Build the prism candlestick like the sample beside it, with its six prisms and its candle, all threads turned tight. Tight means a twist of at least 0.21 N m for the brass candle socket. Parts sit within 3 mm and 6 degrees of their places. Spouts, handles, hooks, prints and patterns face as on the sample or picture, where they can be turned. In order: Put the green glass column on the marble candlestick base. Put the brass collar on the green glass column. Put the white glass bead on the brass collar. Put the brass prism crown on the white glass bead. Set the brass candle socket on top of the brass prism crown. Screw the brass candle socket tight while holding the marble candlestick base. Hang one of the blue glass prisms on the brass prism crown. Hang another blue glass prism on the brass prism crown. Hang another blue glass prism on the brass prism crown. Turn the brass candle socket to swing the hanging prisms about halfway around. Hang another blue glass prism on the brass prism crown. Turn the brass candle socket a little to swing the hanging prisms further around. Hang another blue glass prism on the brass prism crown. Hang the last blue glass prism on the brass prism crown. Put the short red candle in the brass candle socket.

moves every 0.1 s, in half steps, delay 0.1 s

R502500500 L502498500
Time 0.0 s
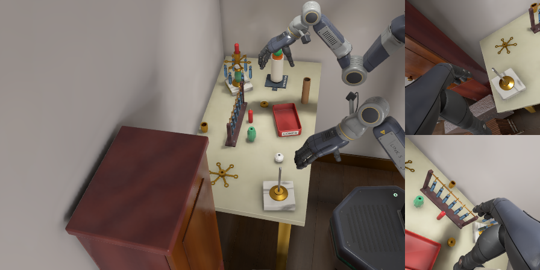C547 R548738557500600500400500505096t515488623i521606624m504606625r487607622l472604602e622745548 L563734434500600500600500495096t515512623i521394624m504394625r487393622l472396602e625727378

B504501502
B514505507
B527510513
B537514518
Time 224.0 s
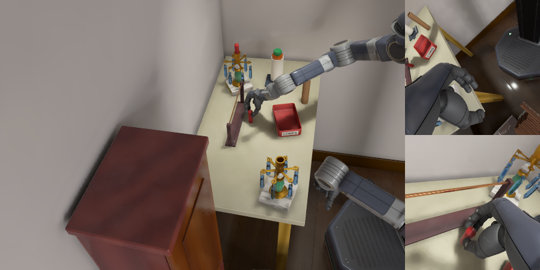C547 R521790547473595485450500587017t515530624i524561625m506563625r490540566l479539560e617741571 L572769419493598480467479408041t515481624i523426625m506426625r490460566l479461560e617725353

Rt500499500i499500500m500495500
Rt500504499i499498499m500499499
Rt501510497i499495498m500498498r500500498l500500498
Rt501512496r500500497l501500497
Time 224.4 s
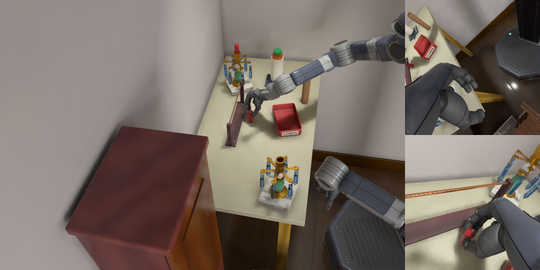C547 R521790547473595485450500587015t515530625i523560626m506560625r490540566l479539560e617741571 L572769419493598480467479408041t515481624i523426625m506426625r490460566l479461560e617725353

Rt501510497m500497498r500500497
Ri499494498m500496498r500500497l501501497
Rt501509498m500495499r500500497
Rt501510498r500500497l500500498
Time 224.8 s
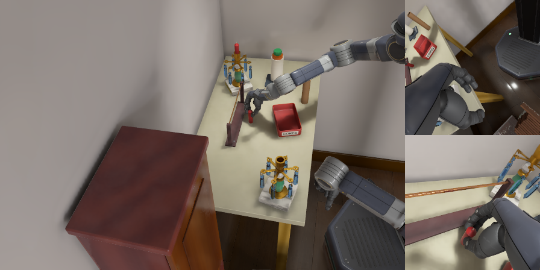C547 R521790547473595485450500587013t515532624i524559625m507561624r490540562l479540556e617741571 L572769419493598480467479408041t515481624i523426625m506426625r490460566l479461560e617725353

Rr500500497l500500498
R504486500t501511497l500500498
R506466499500498500500r500501497l500501498
R512448485500490500500m499495498l500501498
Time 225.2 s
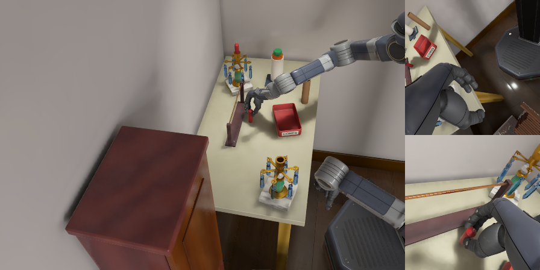C547 R522788547473595485450500586013t515532624i524559625m507561625r491540559l479540553e617741571 L572769419493598480467479408041t515481624i523426625m506426625r490460566l479461560e617725353

R518436460500478500500e500478516
R524434440498470500500r499501499l500501499e498476516
R525436432498466500500e495476514
R523438428500466502500t502512497i499493498r499501499l500501499e487476509
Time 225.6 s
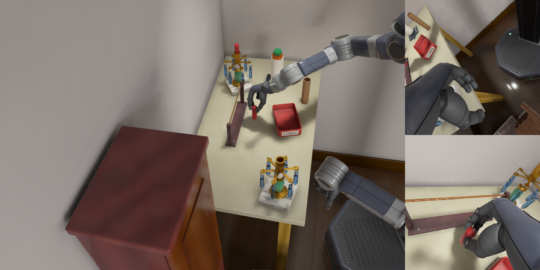C547 R526774537476595479435500576013t515532624i524559625m506561625r490541557l478541551e618737574 L572769419493598480467479408041t515481624i523426625m506426625r490460566l479461560e617724353

R521440426500466502500t502513496i498492498m500494497r500502499e481476504
R520444422498464500500e476474502
R520444422498464500500i498492497e472474497
R520444420498466500500e467474493
